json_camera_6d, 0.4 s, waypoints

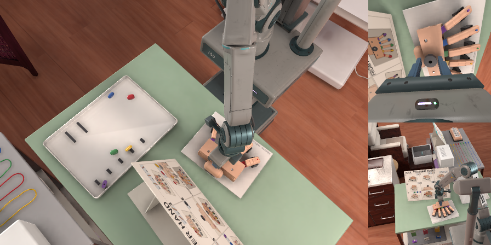R 118 118 1032, -7 41 91, 72 -61 33, 42. Base. Camera 1904, 7 -40 -91
{"arm": {"position": [0.118, 0.118, 1.032], "rotation": [-0.691, -0.680, 0.247, 0.719, -0.611, 0.331], "gripper": 0.042}, "base": [0.000, 0.000, 0.000]}

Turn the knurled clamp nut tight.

{"arm": {"position": [0.118, 0.117, 1.032], "rotation": [-0.993, 0.061, -0.104, -0.097, -0.913, 0.395], "gripper": 0.042}, "base": [0.000, 0.000, 0.000]}
